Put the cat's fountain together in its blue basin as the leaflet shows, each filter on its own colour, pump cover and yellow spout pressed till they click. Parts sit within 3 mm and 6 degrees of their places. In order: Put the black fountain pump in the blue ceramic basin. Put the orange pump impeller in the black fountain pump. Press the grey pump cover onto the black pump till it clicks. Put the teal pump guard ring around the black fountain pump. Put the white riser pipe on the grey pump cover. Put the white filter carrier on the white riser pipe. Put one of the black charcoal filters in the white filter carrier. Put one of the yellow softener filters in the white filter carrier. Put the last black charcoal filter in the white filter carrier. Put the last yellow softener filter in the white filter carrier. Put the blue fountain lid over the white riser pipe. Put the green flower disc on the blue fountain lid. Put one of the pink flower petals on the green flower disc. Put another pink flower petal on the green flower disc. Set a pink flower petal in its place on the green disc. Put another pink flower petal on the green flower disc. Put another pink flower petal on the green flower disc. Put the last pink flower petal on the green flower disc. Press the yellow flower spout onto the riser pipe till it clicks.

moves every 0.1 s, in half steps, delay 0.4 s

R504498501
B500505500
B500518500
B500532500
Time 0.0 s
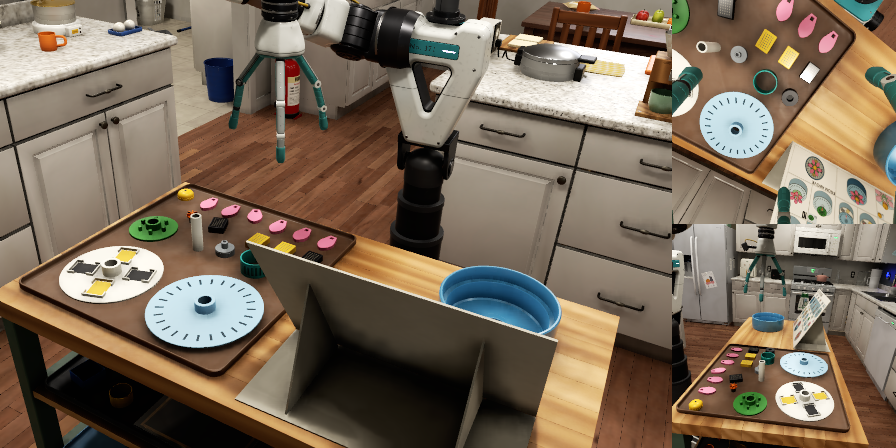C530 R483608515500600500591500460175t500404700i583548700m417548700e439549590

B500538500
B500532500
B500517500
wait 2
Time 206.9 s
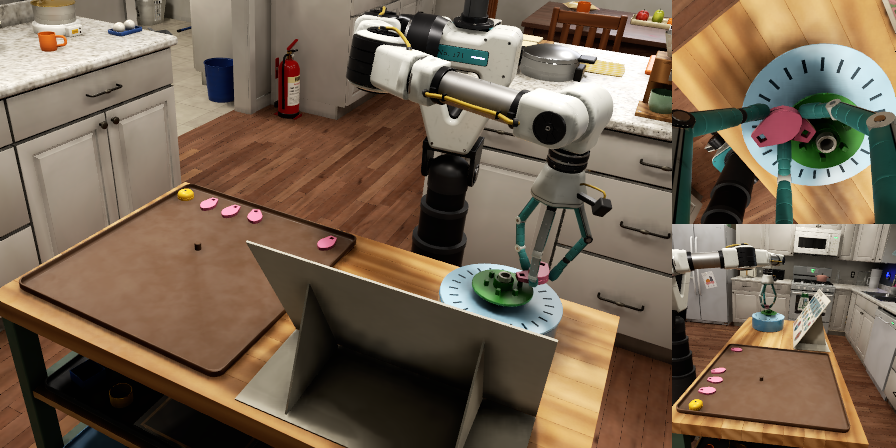C530 R597648472500600500400500500034t500477698i520512699m480512699e526575526

R501506502
R501506502
R501506502
R501506502
hold
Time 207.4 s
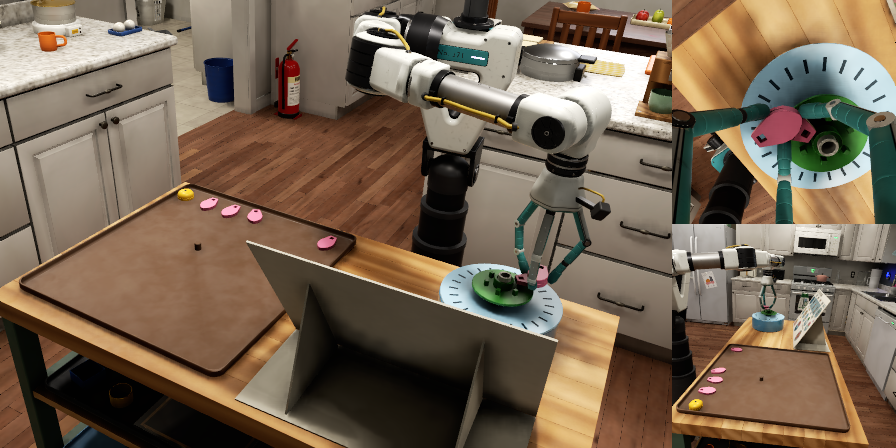C530 R597650472500600500400500500034t500477698i520512699m480512699e526576526

R501504502
hold
hold
hold
hold
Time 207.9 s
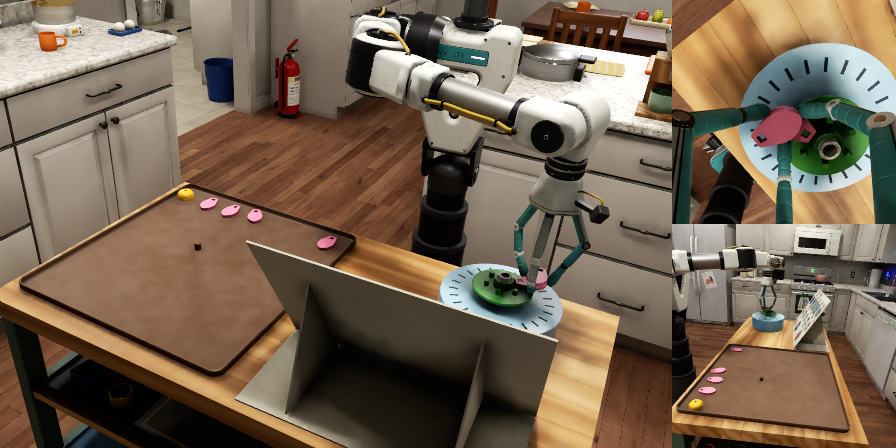C530 R597651472500600500400500500034t500477698i520512699m480512699e526577526

Rt500504499i493497498m507497498
Rt500499500i500500501m500500501
Ri501500500m499500500
Rt500498500i501501500m499501500
Rt500499500
hold
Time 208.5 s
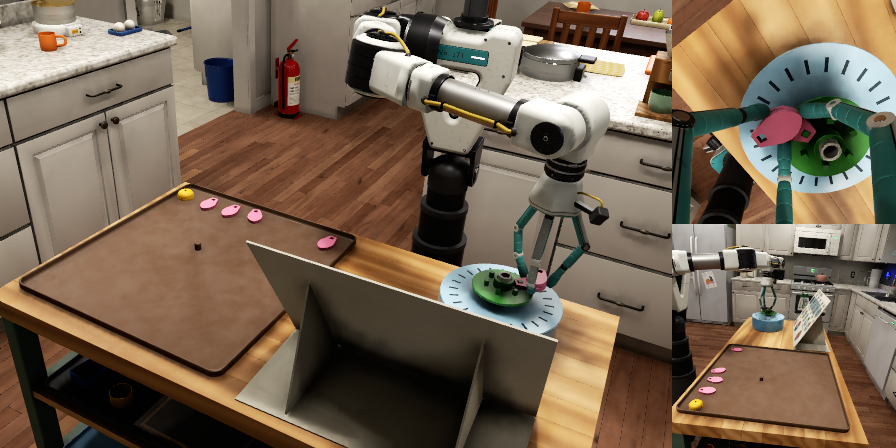C530 R597652473500600500400500500035t500476698i520512699m479513699e526577526

hold
hold
R500494500
R502490500
R501484502
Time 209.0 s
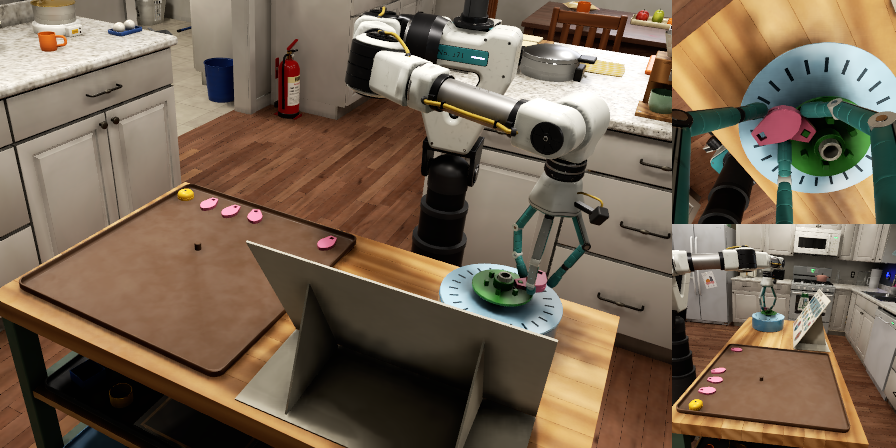C530 R597652473500600500400500500039t500474699i522513699m478514699e526577526

R500478508
R500478516t500499500i501500500m499500500
R498482526i502500500
R497490530t500498501
R497496530m499500500
R499502522
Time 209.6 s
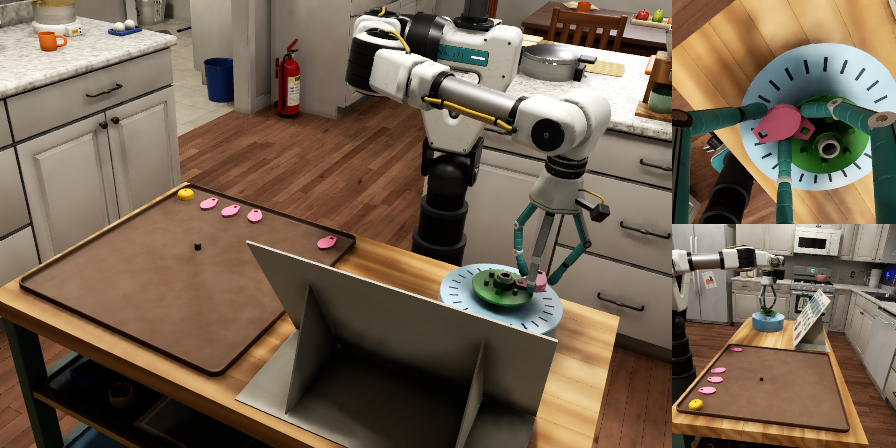C530 R597650473500600500400500500039t500474699i522513699m478514699e526576526

R501508515
R502510507
R501510502
R500508502
R501506502
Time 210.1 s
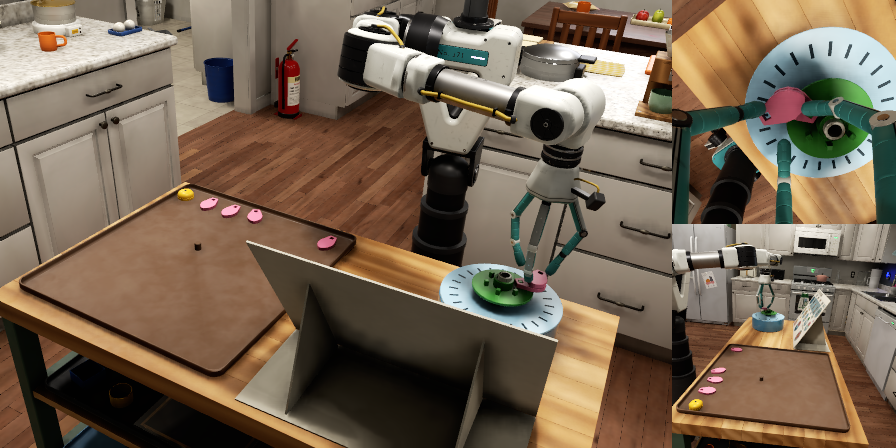C530 R597648477500600500400500500042t500472700i524514699m476514699e522574527

hold
hold
R502492500
R502486500
hold
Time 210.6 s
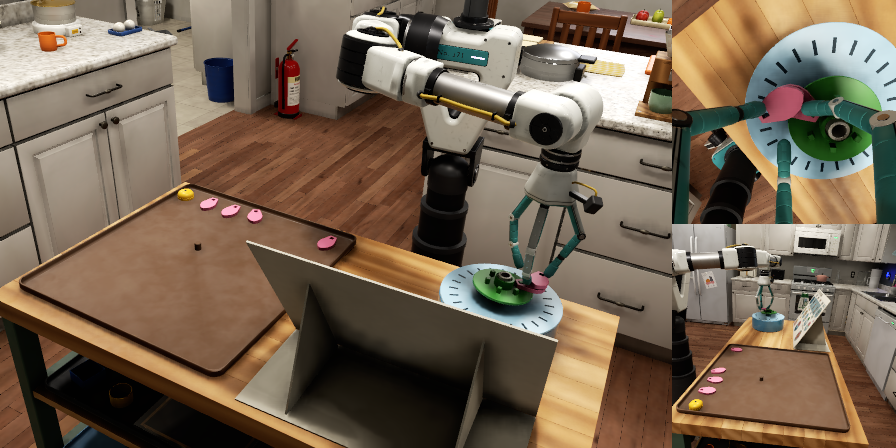C530 R597650478500600500400500500042t500472700i524513699m476514699e522575527

R501490502
hold
hold
hold
R501490502t500497500i503502500m497502500
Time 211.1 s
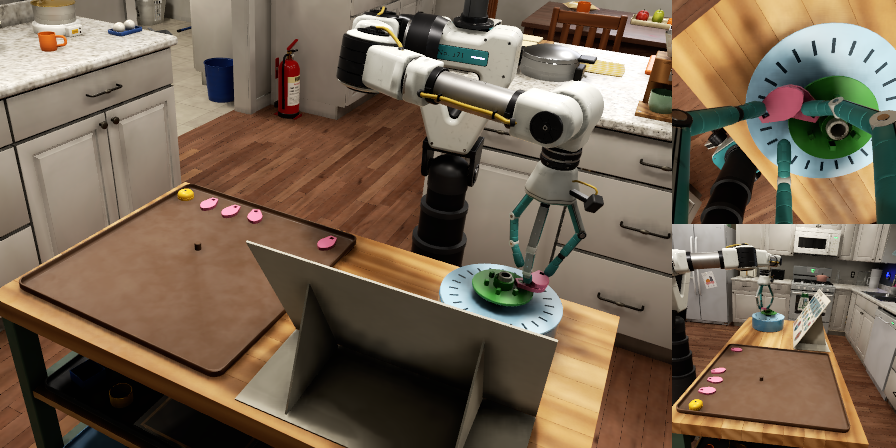C530 R597649478500600500400500500042t500472700i524513699m476514699e522575527

R502484500
R505476495501500504500
R511472488502500509500
R519478480506498518500
R525484475507496522500
R525492475507496522500
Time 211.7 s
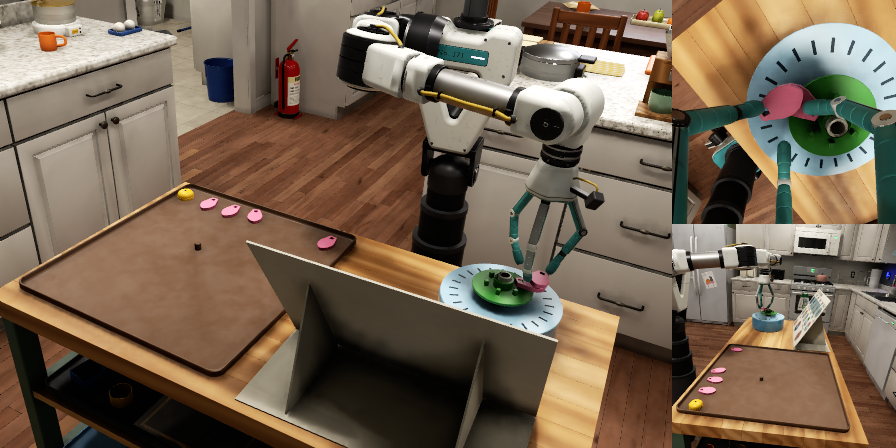C530 R597648478500600500400500500047t500470700i526515699m474515699e522574527

R519494480504498515500
R511496488502500511500e546534499
Re521534497
hold
hold
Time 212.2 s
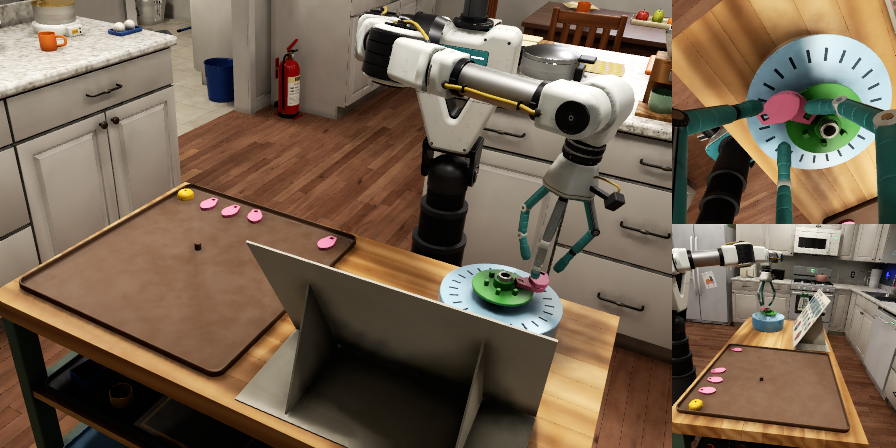C530 R599644474490599504401490498049t500469700i527515699m473516699e535572526

hold
R501498504500500500500
hold
R499504504
R499508504498500500500
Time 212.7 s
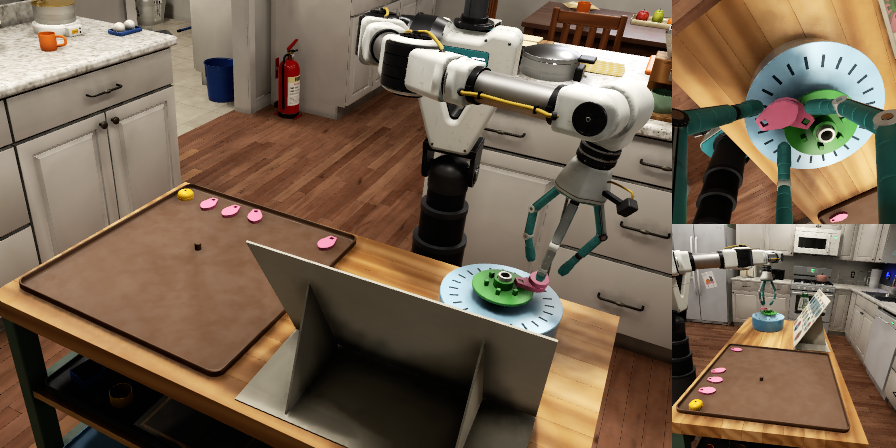C530 R600644473486599504401486498049t500469700i527515699m473516699e541576526

R499512504496500499500
R499512504494500499500
R499514506494500499500
R497514505494500499500
R497514505494500499500
R499514506494500499500
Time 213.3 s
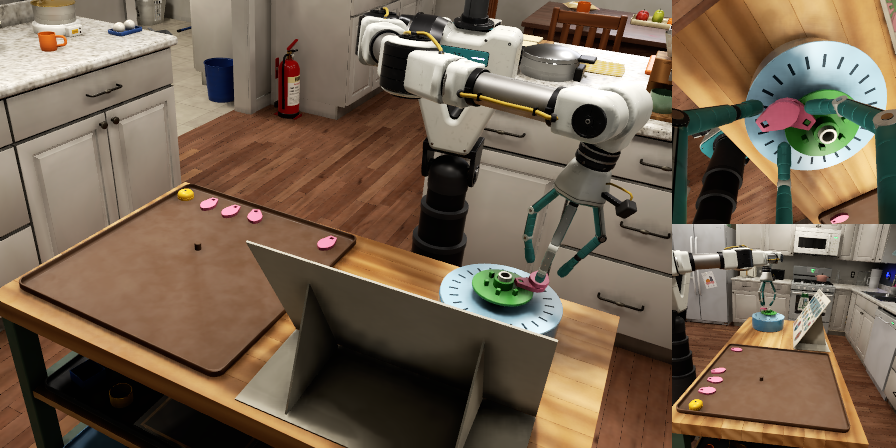C530 R600645473486599504401486498049t500469700i527515699m473516699e540577526

R499514506494500499500
R499514506494500501500
R499510504
R499506504
hold
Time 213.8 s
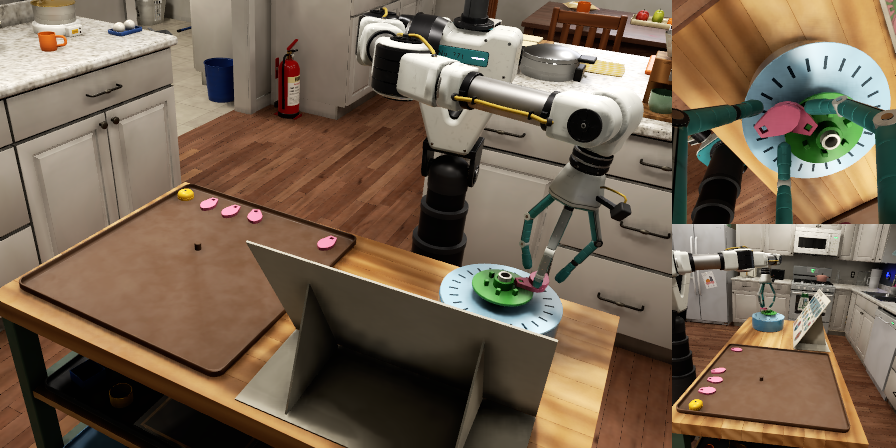C530 R599648473487599500401487498049t500469700i527515699m473516699e537578526

hold
hold
hold
Rt500506500i496498500m504497500
R501500502t500511500i491495500m509494500
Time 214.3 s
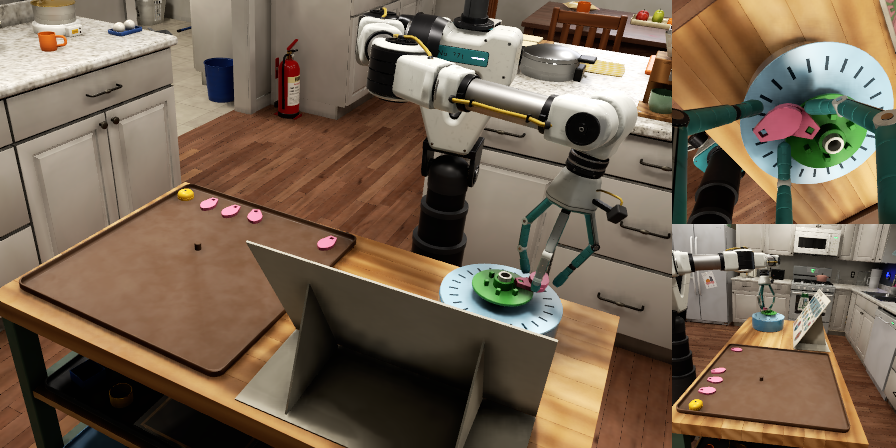C530 R599651473487599497401487499049t500469700i527515699m473516699e535578526

Rt500503499i496498499m504497499
Rt500506498i491495498m509495498
Rt500511497i486492496m514492496
Rm513493496
Ri488493496
Rt500509497
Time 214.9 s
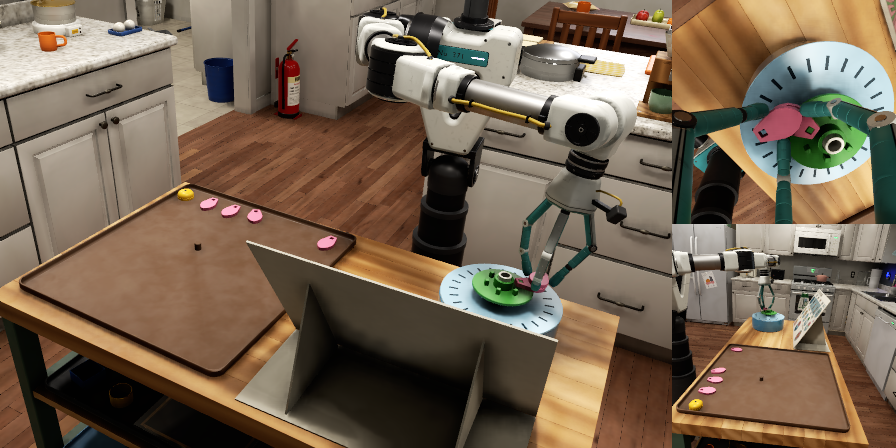C530 R599651473487599497401487499037t500475699i522513699m478512699e535578525

Rm513492496
hold
hold
hold
hold
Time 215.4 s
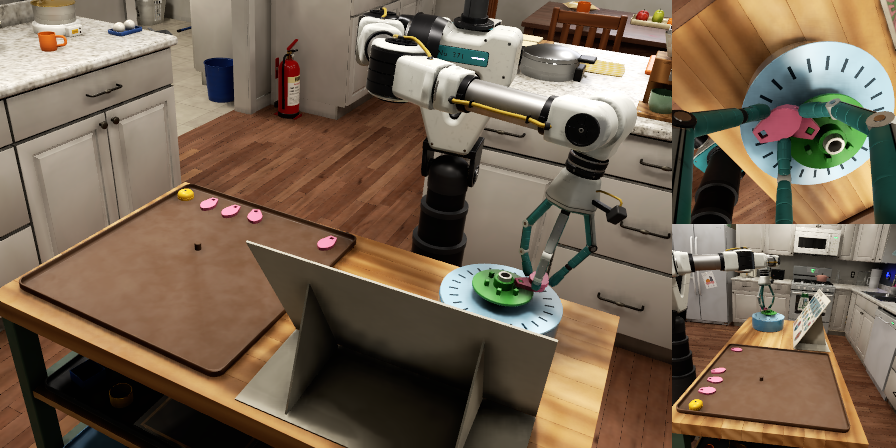C530 R599651473487599497401487499034t500477699i521512699m479512699e535578525

hold
R501488502
R502480500500500498500
R500468500502500490500t500508498i487494496m512491496
R497462497503502480500
R495462497503502478500
R493468496503502478500
R496478499503502486500
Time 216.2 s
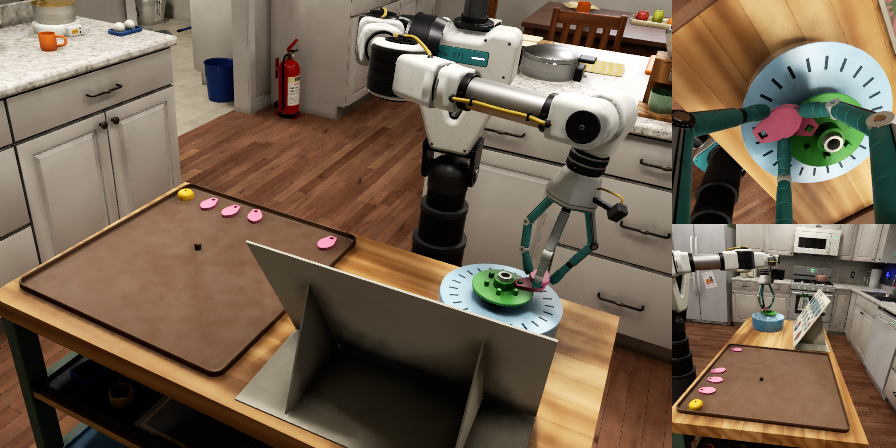C530 R599649473487599497401487499034t500477698i521512699m479512699e535578526

Ri489492496
hold
hold
hold
R493498496
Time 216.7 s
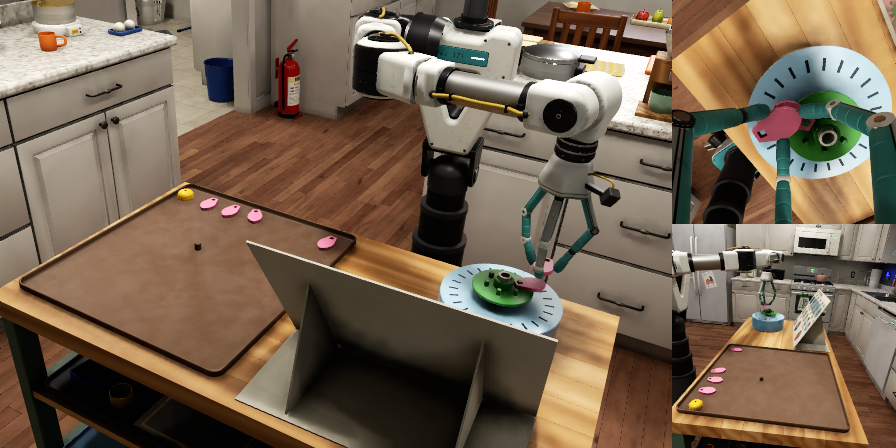C530 R599644473499600500400499500034t500477698i520512699m479511699e528578526

R482498491
R464498481
R447498473500498500500
R436496466
R431496463
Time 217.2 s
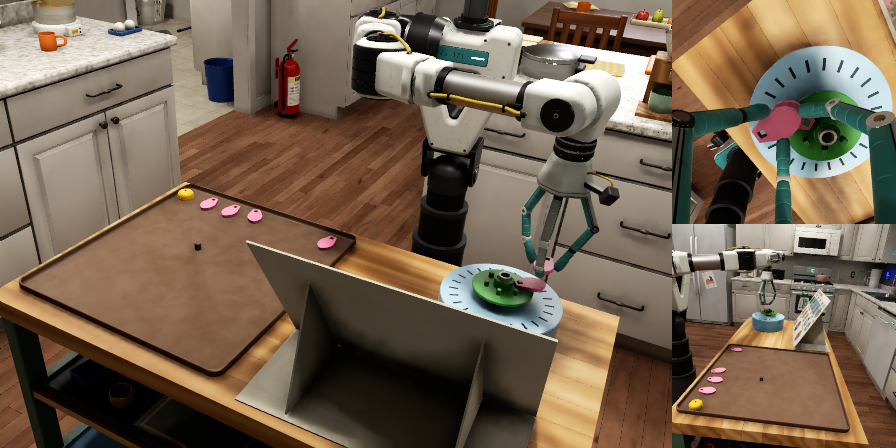C530 R599643472500600500400500500034t500477698i520511699m479511699e528578526

R427496462500498500500
R429498462
R438508466
R449518473
R469524484
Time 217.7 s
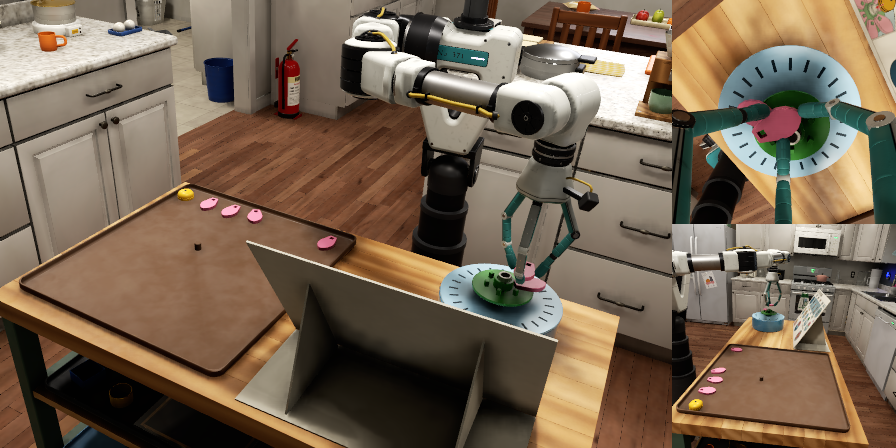C530 R588643466500600500400500499034t500477698i520511699m479511699e523578526

R483524492
hold
hold
hold
hold
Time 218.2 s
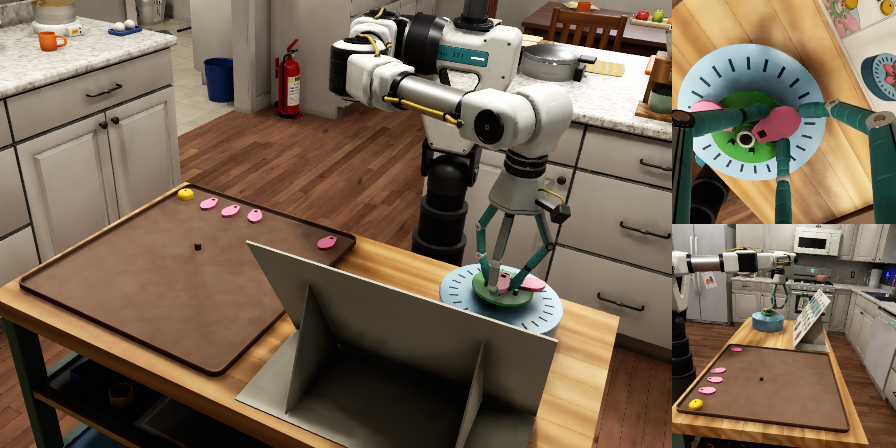C530 R577646460500600501400500499034t500477698i520511699m479511699e518579527

hold
R502502500500498500500
R504504499500494500500
R504506499
R504508501
R504508501
R501508502m513491495
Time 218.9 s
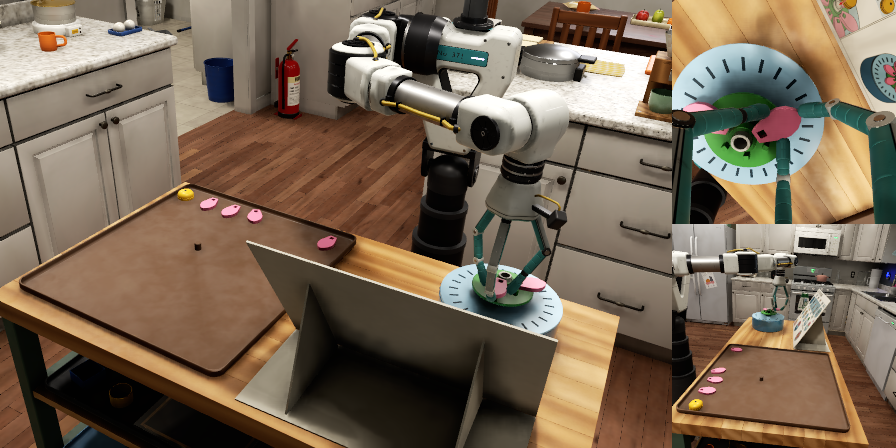C530 R577648460500600500400500498034t500477698i520511699m479511699e517580527

R502506500
R502506500
R502506500
R501506502
R501506502
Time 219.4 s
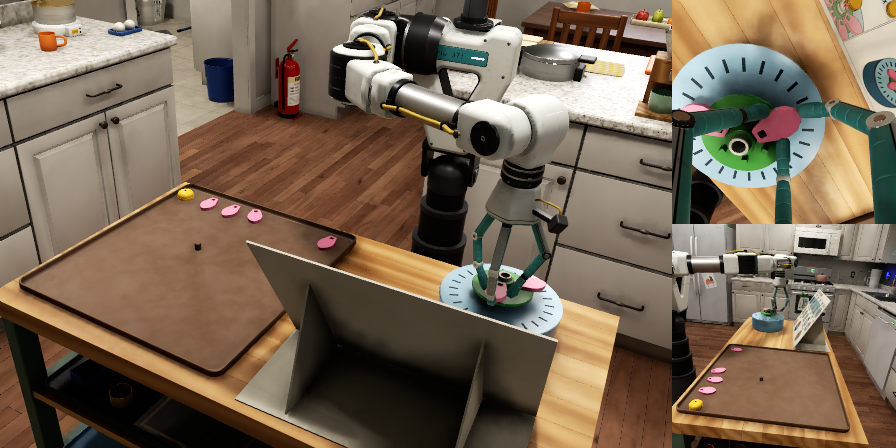C530 R577649460500600500400500496034t500477698i520511699m479511699e518581526

R501506502
hold
R504504501
hold
hold
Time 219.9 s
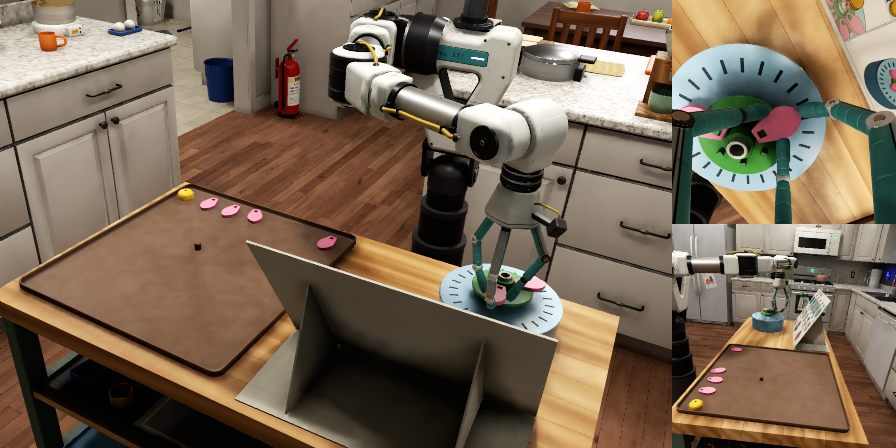C530 R577651460500600500400500496034t500476699i520511699m479511699e518582526

hold
R501498502
hold
hold
Rt500506499i491495498m510493497
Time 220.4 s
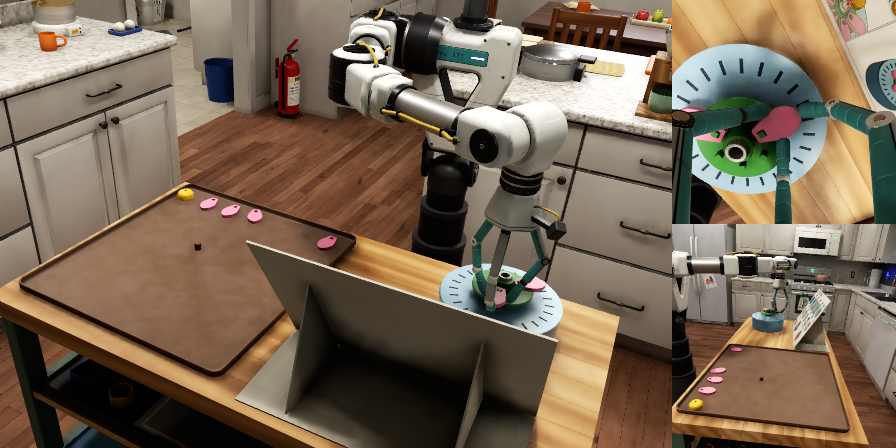C530 R577652460500600500400500496034t500476699i520511699m479511699e518583526

Rt500502500i497498499m503498499
Rt500499500i501500500m500501500
Ri501501500m499501500
Rt500499500i501501500
Rm499500500
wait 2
R501488502t500498500i502501500m498501500
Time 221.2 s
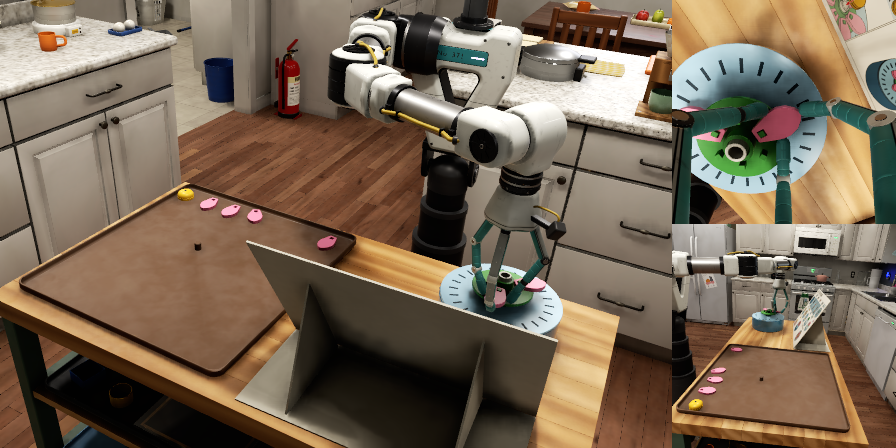C530 R577652460500600500400500496037t500475699i522512699m478512699e518583526

R501474502
R496452509t500498500i502502500m498502500
R485438521t500498500i502502500
R462446546
R437466573
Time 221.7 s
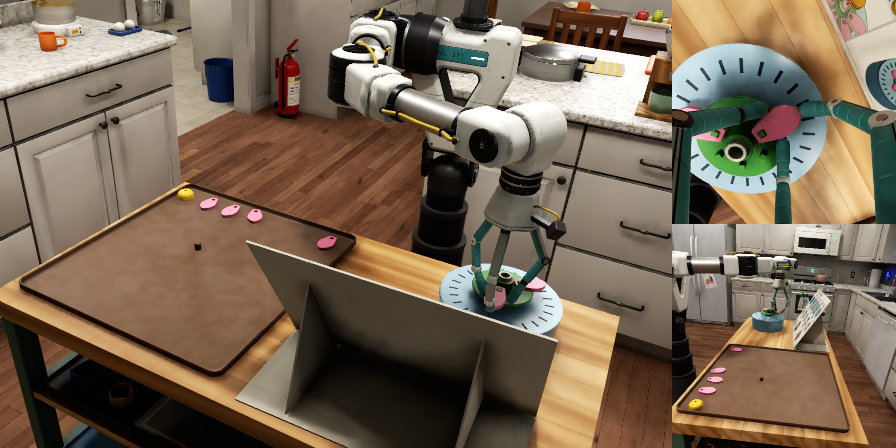C530 R577652460500600500400500496040t500474699i523513699m477512699e518582526

R414492598500502500500t500499500m499501500
R398512613
R392524624502504500500
R389532627502504500500
R391534628502506500500
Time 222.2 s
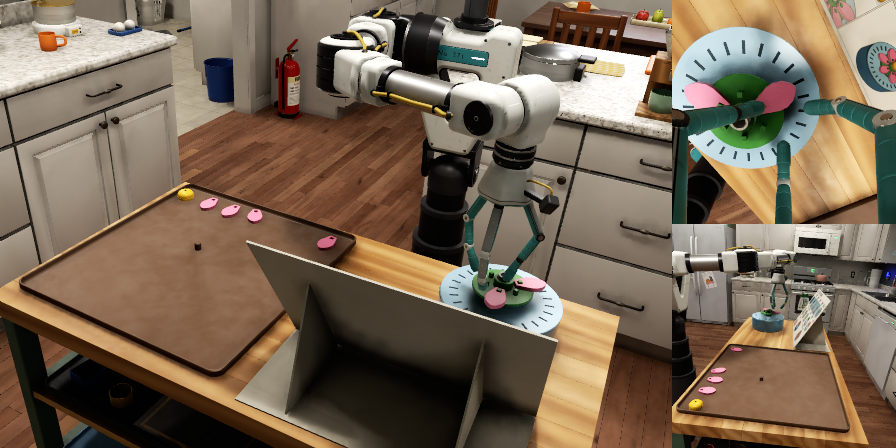C530 R572643465500600500400500496046t500471699i526515699m475514699e510578529

R391538628502506500500
R391540628504506501500
R391542628504506501500
R391542626
R393540626502506500500e394522631
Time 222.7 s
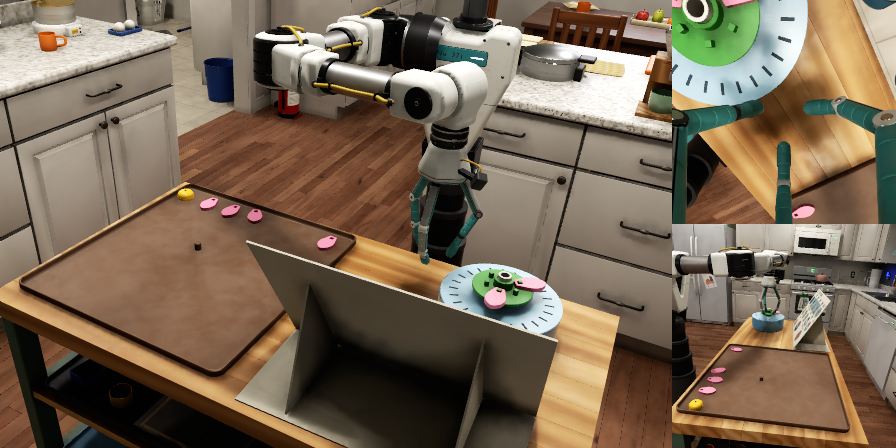C530 R551647487500600499400500498047t500470699i526515699m474515699e480581541

R394538624e402518641
R396538623502504500500e410516649
R402536614502504500500
R413534602
R433536582
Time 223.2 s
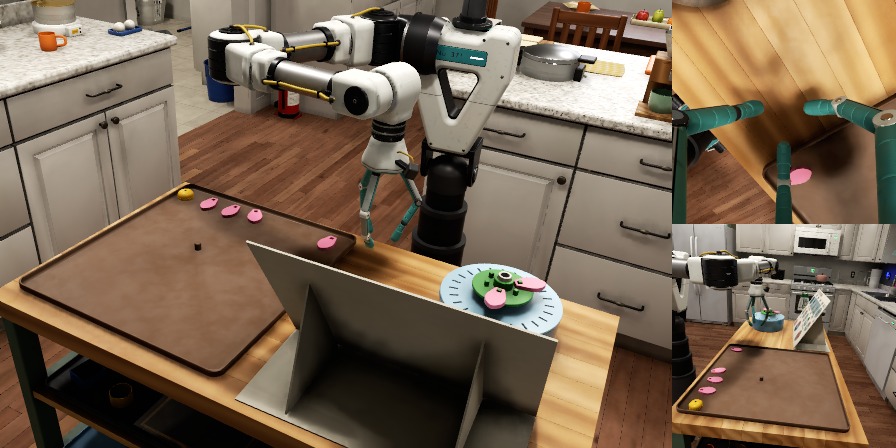C530 R529655511500600499400500502047t500470699i526515699m474515699e457586563

R450540562
R470538538
R487530519
R496520509
hold
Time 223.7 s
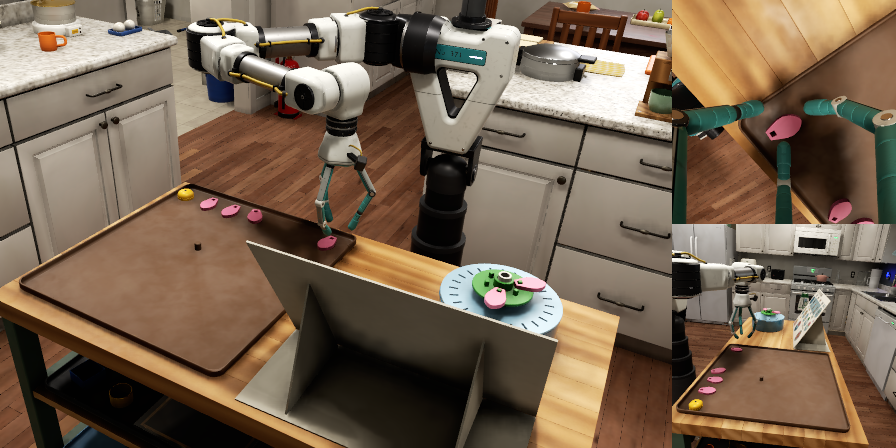C530 R510663532500600499400500504047t500470699i526515699m474515699e442589589

hold
hold
hold
hold
hold
